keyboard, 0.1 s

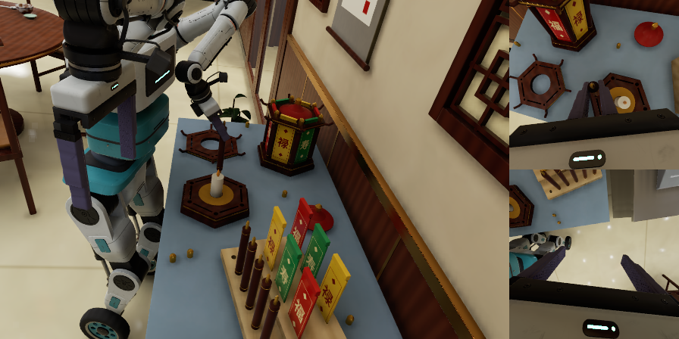R -181 364 460, 0 100 0, -19 0 -98, 128. L -15 614 1056, 45 86 23, 46 0 -89, 20. Base. Camera 834, 8 57 82, 99 -15 0

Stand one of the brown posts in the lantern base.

L> a2 f3 w1 x20
